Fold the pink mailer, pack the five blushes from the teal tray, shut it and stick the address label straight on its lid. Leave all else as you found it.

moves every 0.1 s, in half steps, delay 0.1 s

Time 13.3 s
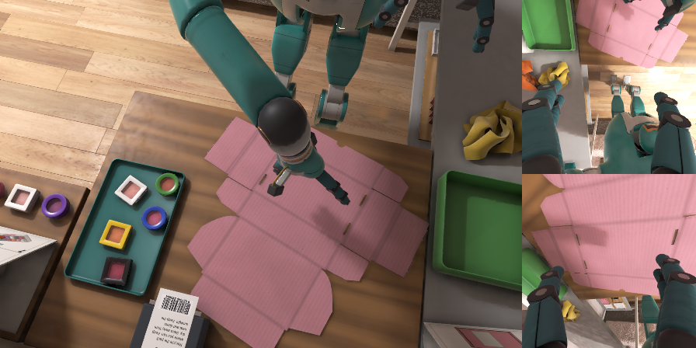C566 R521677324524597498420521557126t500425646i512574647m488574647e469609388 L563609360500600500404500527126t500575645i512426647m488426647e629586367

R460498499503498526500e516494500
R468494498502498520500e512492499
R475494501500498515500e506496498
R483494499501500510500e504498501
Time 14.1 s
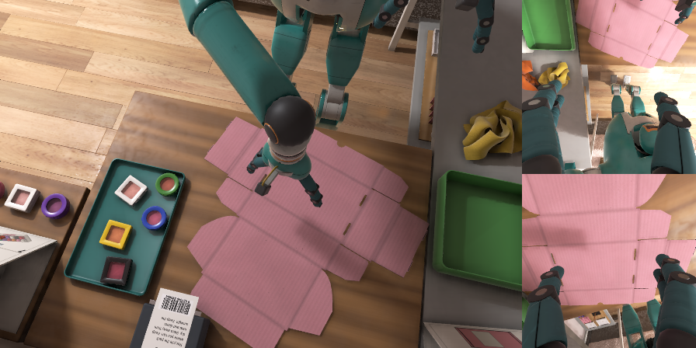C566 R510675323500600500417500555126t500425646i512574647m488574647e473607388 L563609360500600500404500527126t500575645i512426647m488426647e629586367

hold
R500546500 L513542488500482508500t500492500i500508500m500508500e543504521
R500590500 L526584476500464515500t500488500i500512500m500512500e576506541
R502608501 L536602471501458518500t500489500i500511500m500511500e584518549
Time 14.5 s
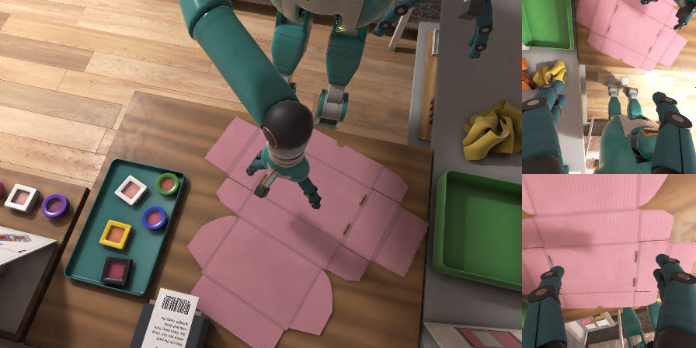C566 R509682324500600500417500555126t500425646i512574647m488574647e473609388 L565615358496600499402496518122t500570646i512431647m488431647e633586368

R501594498 L536598471501458518500t500491500i500511500m500511500
R500576500 L534600472501458518500t500493500i500511500m500511500
R499548498 L530590475499460519500t500494500i500511500m500511500
R500526500 L519558486499474513500t500494500i500511500m500511500
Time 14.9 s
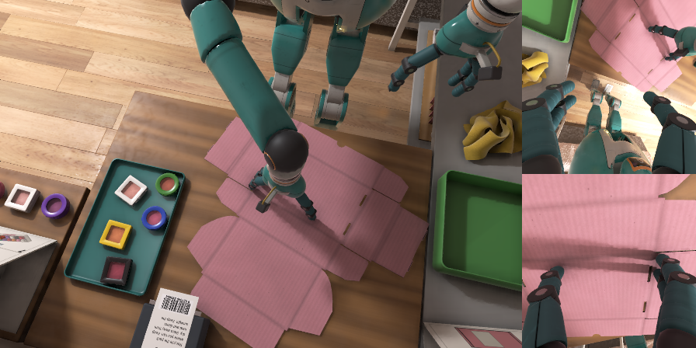C566 R509700323500600500416500555126t500425646i512574647m488574647e477621388 L571636352483599497402483487096t500558646i512446647m488446647e649591378

L507520494t500494500i500511500m500511500
Ri500498501 Lt500493500i500511500m500511500
Rm500498501 L498500499t500492500i500511500m500511500
Lt500491500i500510500m500510500
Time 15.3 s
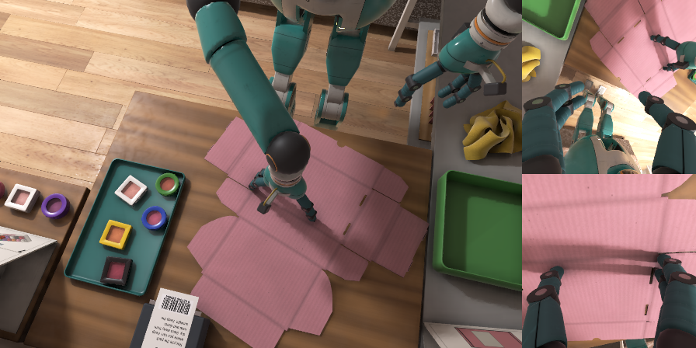C566 R510700323499600500417499555126t500425645i512575646m488575646e479622388 L573641350479598495404479479075t500551646i512459647m488459647e653593382

Ri500497501 Lt500491500i500505500m500505500
Rm500498501 Lt500491500i500504500m500504500
Rm500497501 Lt500490500
L499498496t500496499i500506499m500506499
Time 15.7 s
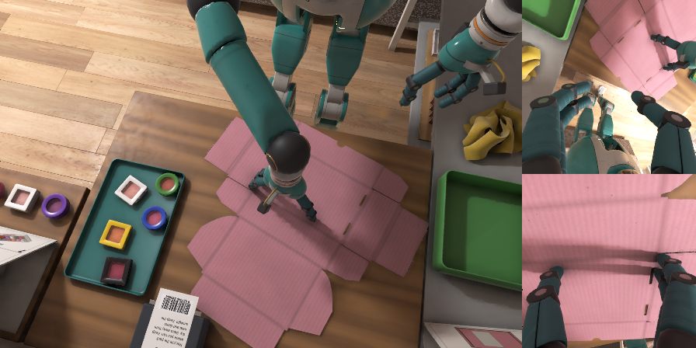C566 R510700323499600500417499555126t500424645i512575646m488575646e479622388 L573641351480598495404479479057t500540646i512466647m488466647e653593382

L498498494t500497500i500501500m500501500
Rt500501501i500497502 Lt500498500i500499500m500499500
Lt500498500
Rt500502501m500497502
Ri500496502
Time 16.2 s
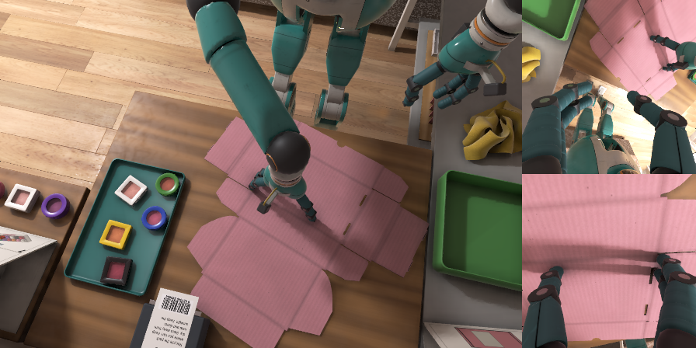C566 R510700323499600500417499555126t500424646i512575646m488575646e479622388 L573641350480598495404479479050t500534646i512467647m488467647e653593381

R498516507 L482520509499490502500
R495514518 L454554529495474505500
R493516527m500497501 L436578545494462508500
R490516532i500497501 L429584551493460512500
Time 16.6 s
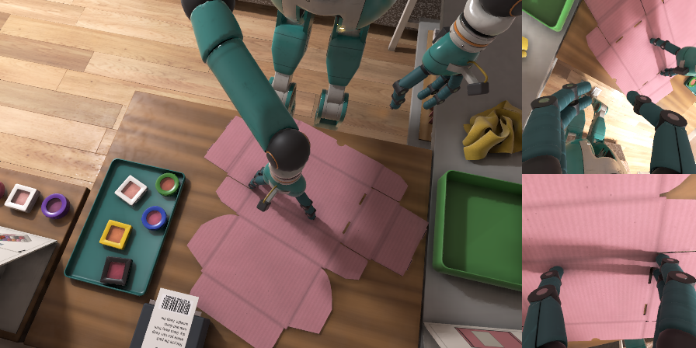C566 R509700325499600500416499555126t500424645i512574647m488574647e477621388 L567648354478597491408476468050t500534646i512467647m488467647e652595380

R490516532 L427586552491458513500
R492516531t500503501 L427586552491458513500
R493516533 L427586550493458512500
R491514534i500498500m500498500 L429586549493456512500
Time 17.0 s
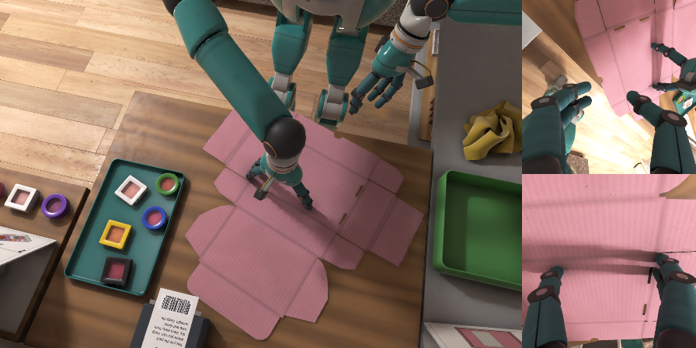C566 R508700331498600500416499555126t500424645i512573647m488573647e469619389 L551667365475594478424466444050t500534646i512467647m488467647e642605370

R491514534 L429586549493456510500
R491514534m500499500 L429584549491458511500
R493514527 L444564539493466510500
R494514516 L472532520
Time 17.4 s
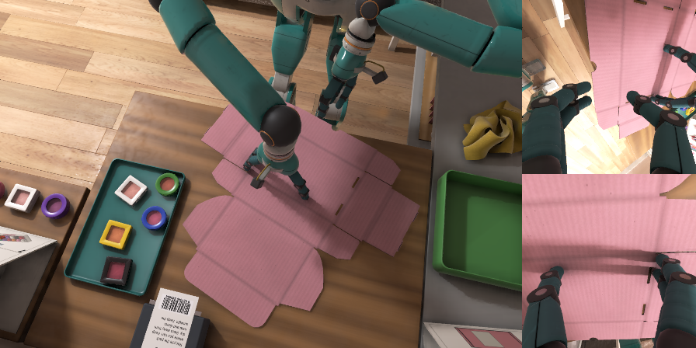C566 R506700336499600500416499555126t500425645i512573646m488573646e462617390 L536685375476591465447458426050t500534646i512467647m488467647e619627360

Ri500499501
Rm500500501
L499500498
hold
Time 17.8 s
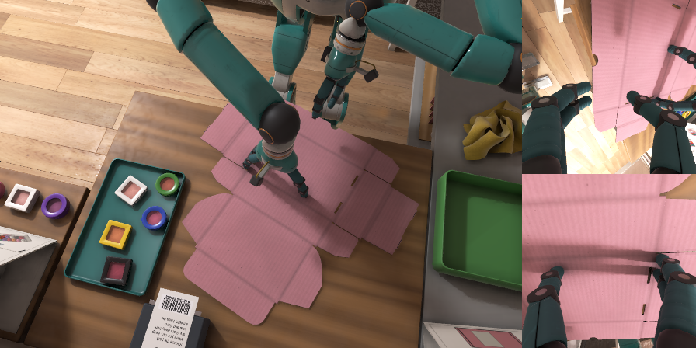C566 R506700337499600500416499555126t500425646i512573647m488573647e461617390 L535687376476590463451456425050t500534646i512467647m488467647e613634360

hold
R498518507 L502530493
R499522504i500500501m500501499 L503558487
R499524504i500500501 L501564483
R497526505i500499500 L497554480500502500500e511516511
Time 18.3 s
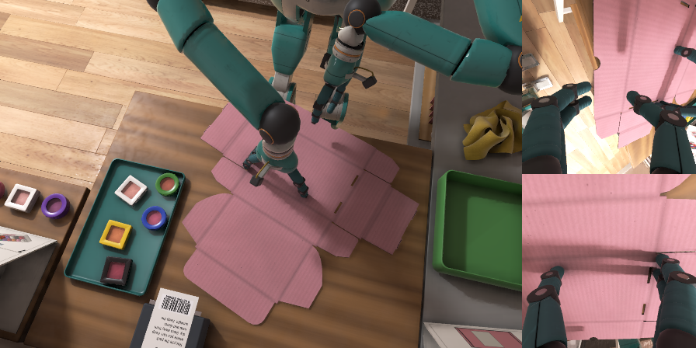C566 R506700337499600500416499555126t500425646i512574647m488574647e461617390 L535693375476590463451456424050t500534646i512467647m488467647e615637361

R497530505 L488532472
R497532505t500501500m500499501 L483512469
L488504480
R495532505 L495500491
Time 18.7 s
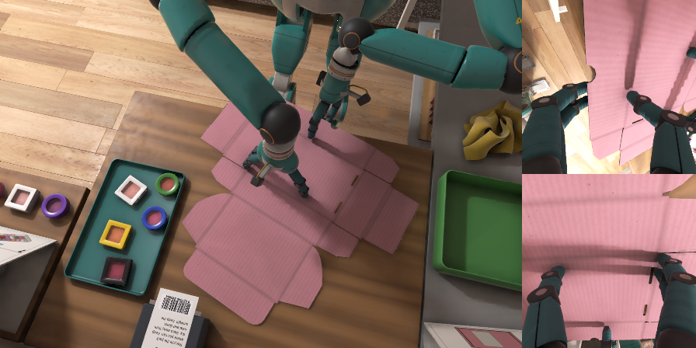C566 R506700337499600499416500555126t500426646i512576646m488576646e462617391 L533701370476590463451456425050t500534646i512467647m488467647e615639363

Ri500496502m500497502
Rt500499500 L499500496
Ri500495502m500496502 L499498496
Ri500495502 L496488495
Ri500495502 L493476491
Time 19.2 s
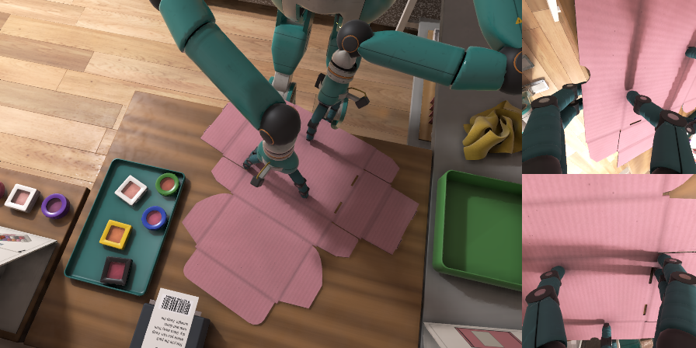C566 R506700337499600500416499555126t500426646i512576646m488576646e462617390 L532701369476590463451456425050t500534646i512467647m488467647e615639363

Ri500495502m500496501 L492466486
Rt500499500i500494502 L492462477
Rm500495502 L503458460i500503500m500503500
R497532505499500498500 L519460443
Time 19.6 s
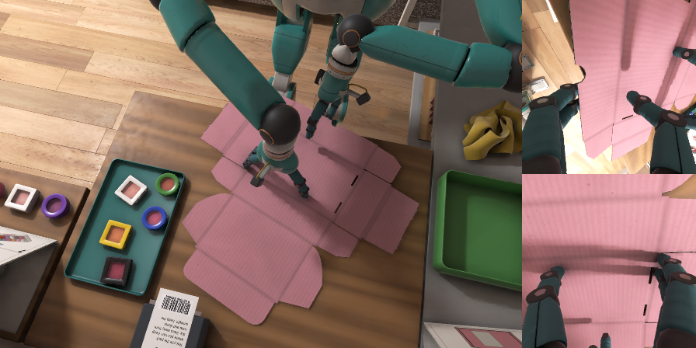C566 R506700337499600500416499555126t500425645i512575646m488575646e462617390 L531695367476590464451456425054t500534646i512463647m488463647e615635361

Ri500495502 L529462432496500501500i500506499m500506499
L531466425495500504500m500507499e552454506
Ri500496502 L527476420i500508499m500508499e544458508
L518486416496500501500m500509499
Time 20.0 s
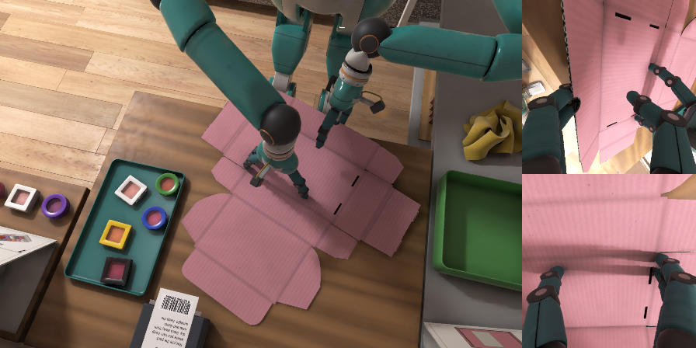C566 R506700336499600500417499556126t500424645i512572647m488575646e462617390 L537687356475589462451455425055t500534646i512462647m488462647e624627362

Rm500494502 L496502418i500509499m500511499
Rt500505502i500498501m500494503 L480516429i500509498m500512498
Rt500506503i500498501 L479512454m500513498
Rt500506503i500498501m500495502 L489504474i500508499m500514498
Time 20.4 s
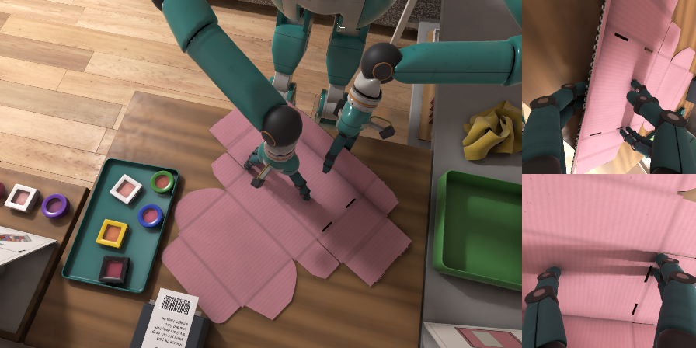C566 R507700336498600500417498556126t500421644i512573647m488574647e463617390 L538688341475589462451454426054t500534646i512466647m488461647e626625362

Rt500506503m500495502 Lm500514498
Rt500507503 Li500504500
Rt500508503 L497500490m500513498
Rm500496502 Li500502500m500513498
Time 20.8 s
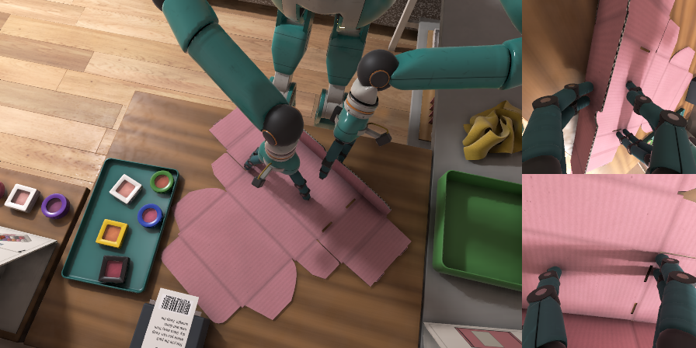C566 R507700336497600500417498555126t500422644i512573647m488574647e463617390 L536688339475589462451454426050t500534646i512470646m488465646e625625362

Rt500509504i500498501 L498498494t500496500m500507499
R494532508501498496500i500498501 L513486517t500488500i500500501m500502500
R494534508501500498500 L530474541t500488500i500499500m500500501
R496534507502500499500t500509503i500498501m500495501 L526484540t500497500i500501500m500501500e527484509
